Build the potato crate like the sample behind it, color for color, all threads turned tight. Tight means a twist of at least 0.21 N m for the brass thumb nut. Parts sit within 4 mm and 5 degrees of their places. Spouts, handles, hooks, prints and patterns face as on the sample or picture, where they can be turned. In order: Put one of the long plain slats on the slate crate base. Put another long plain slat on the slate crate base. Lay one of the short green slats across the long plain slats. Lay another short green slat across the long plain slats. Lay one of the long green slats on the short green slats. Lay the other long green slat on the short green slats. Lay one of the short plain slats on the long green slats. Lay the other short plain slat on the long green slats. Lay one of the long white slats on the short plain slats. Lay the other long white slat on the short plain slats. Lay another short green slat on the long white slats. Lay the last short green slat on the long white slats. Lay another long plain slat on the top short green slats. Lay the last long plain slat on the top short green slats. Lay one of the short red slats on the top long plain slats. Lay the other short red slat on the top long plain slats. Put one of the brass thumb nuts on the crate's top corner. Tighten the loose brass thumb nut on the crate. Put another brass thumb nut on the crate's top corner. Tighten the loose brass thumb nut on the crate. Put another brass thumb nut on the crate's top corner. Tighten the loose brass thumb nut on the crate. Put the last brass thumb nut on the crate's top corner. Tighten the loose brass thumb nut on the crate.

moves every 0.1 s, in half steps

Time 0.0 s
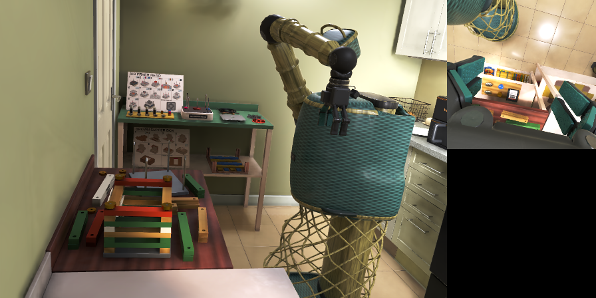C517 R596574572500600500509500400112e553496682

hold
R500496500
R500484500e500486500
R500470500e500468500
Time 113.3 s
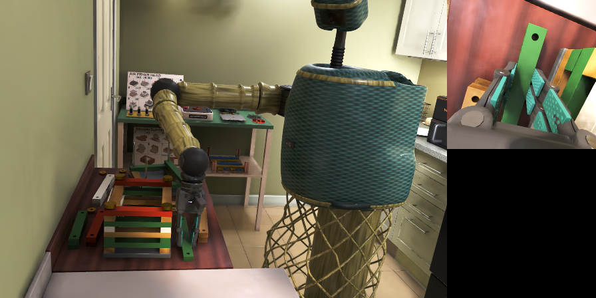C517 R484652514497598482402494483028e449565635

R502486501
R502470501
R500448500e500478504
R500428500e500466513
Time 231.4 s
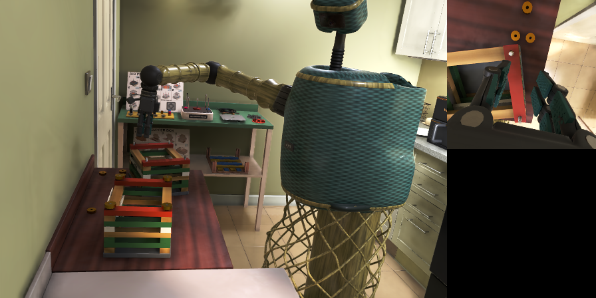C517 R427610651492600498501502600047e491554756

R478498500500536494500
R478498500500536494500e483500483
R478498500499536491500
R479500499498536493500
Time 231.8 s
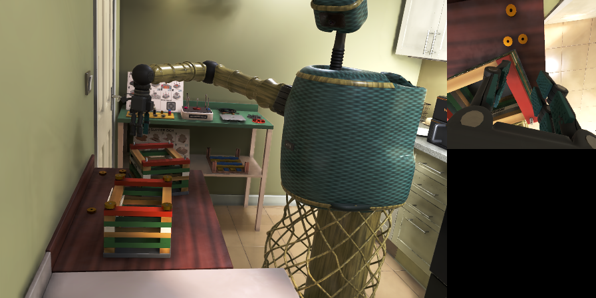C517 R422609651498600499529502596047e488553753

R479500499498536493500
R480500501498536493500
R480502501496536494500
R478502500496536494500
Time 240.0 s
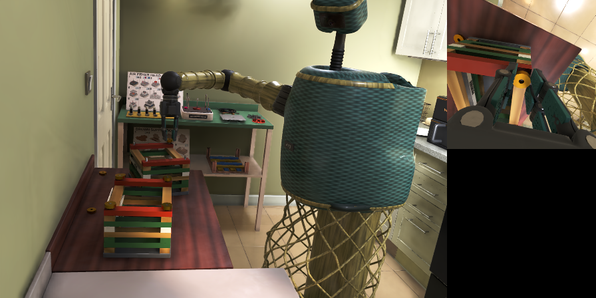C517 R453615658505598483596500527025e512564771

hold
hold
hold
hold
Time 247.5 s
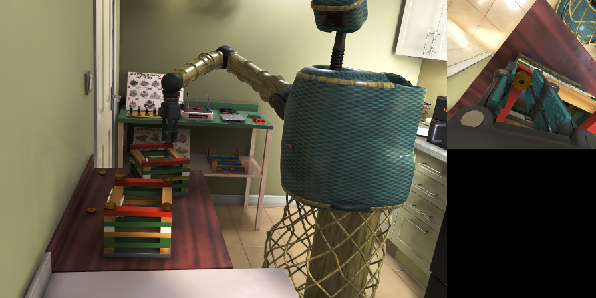C517 R453616658501600500557500418027e506533762

Re504454484
Re504454484
R501500498500514500500
R501500498500552500500
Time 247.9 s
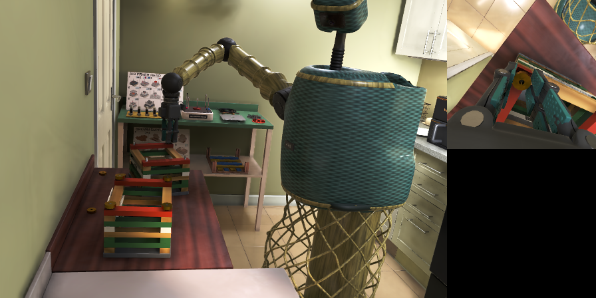C517 R453616658501600500553500415027e507524760

R501500498500582500500
R501500496500596500500e501482492
R501500496500600500500
R501500496500602500500
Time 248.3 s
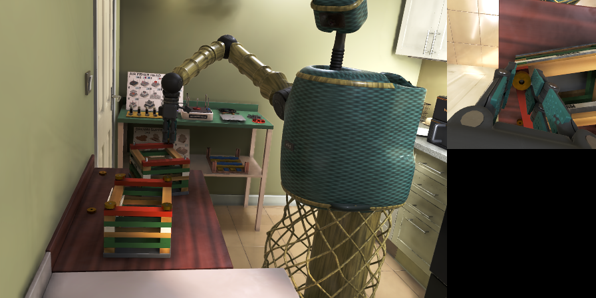C517 R453616658500600500487500401027e508520758

R501500496500604500500
R501500496500604500500
R501500496500602500500
R501500496500602500500
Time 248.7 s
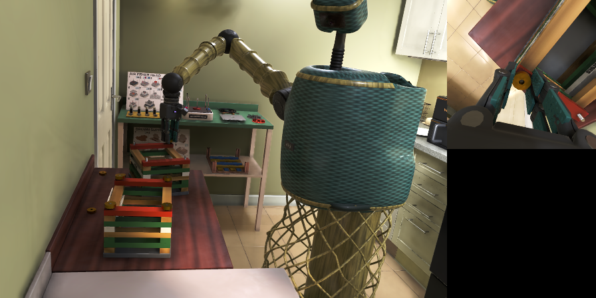C517 R453616658500600500420500439027e508514755

R501500496500602500500
R501502496500604500500
R500502496500604500500
R500502496500602500500
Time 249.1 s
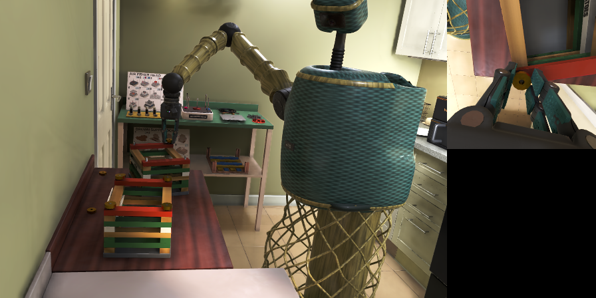C517 R453616658500600500401500513027e509505750

R500502496500604500500
R500502496500604500500
R500502496500606500500
R500502496500606500500
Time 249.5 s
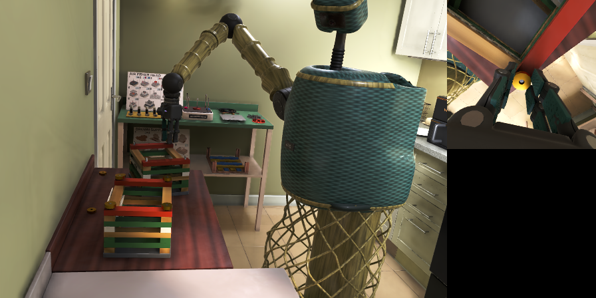C517 R453616658500600500440500580027e510494742

R500502496500608500500
R500502496498608499500
R500502496500608500500
R500502496500608500500
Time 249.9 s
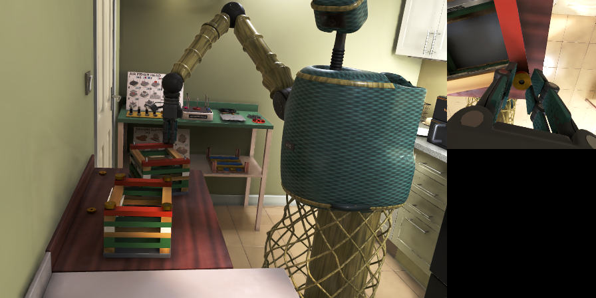C517 R453616658500600500518500598027e511482731

R500502496500608500500
R500502496500608500500
R500502496500608500500
R501502496500608500500
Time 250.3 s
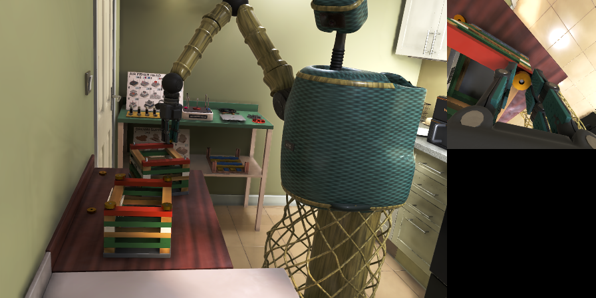C517 R453616658500600500585500553027e512470714

R501502496500606500500
R501504496501606498500
R501504496501608498500
R501504496501588498500
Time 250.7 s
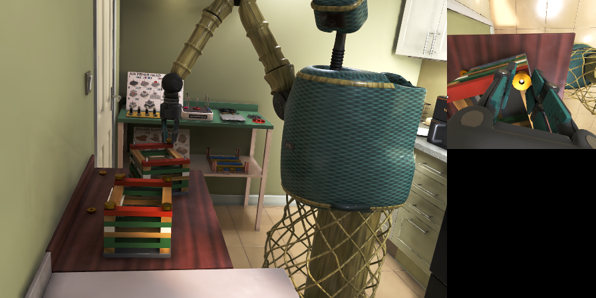C517 R453616658500600500597500475027e513460694

R501504496501544498500
hold
R503504497500500500500
hold
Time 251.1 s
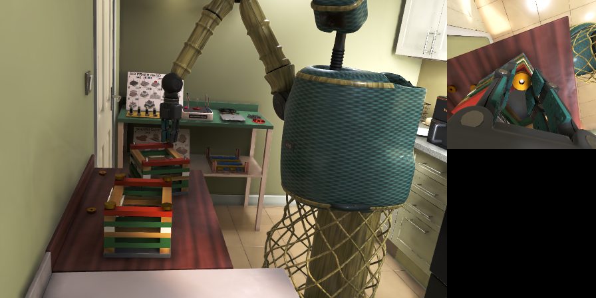C517 R453616658500600500590501456027e513459688

hold
R501502496500500500510
hold
hold
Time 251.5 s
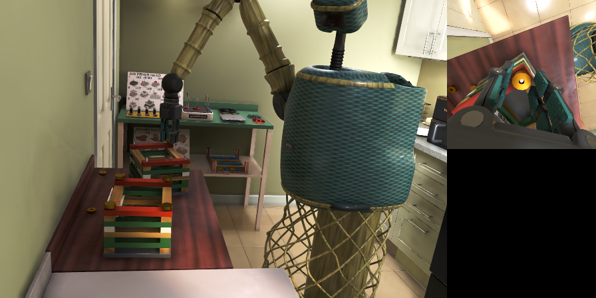C517 R453616658500600500590501455037e513459688

hold
R502500501498478499500
R502500501500436500500
R500500500500404500500
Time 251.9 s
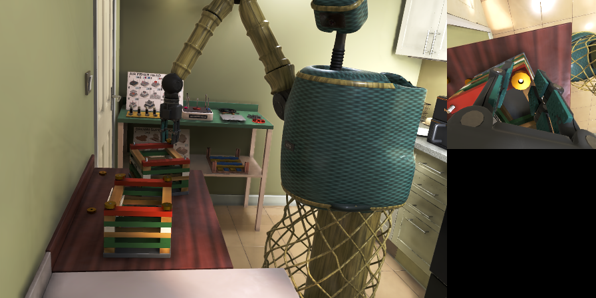C517 R453616658500600500597500477037e513461694

R500500500500392500500
R500500500500392500500
R501500498500392500500
R501498498500394500500
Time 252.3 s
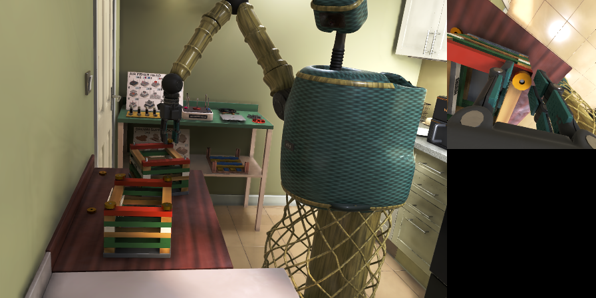C517 R453616658500600500583500556037e511471716

R500498500500392500500e495554577
R500500500500392500500
R501500498500394500500
R501500498500392500500
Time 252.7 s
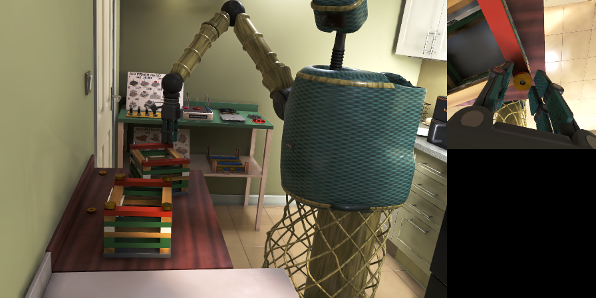C517 R453616658500600500516500599037e510484732

R500500500500392500500
R500500500500394500500
R501500498500394500500
R503500499500394500500
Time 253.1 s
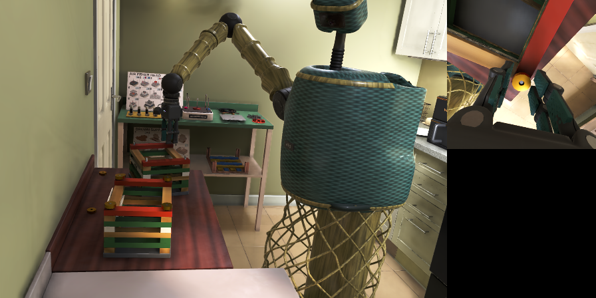C517 R453616658500600500439500579037e509497744

R503500499500394500500
R501500498500396500500
R501500498500398500500
R501500498500398500500
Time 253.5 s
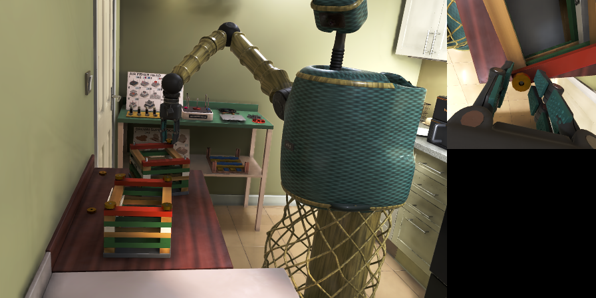C517 R453616658500600500401500512037e508507751

R500500500500396500500
R500500500500396500500
R501500498500398500500
R501498498500398500500
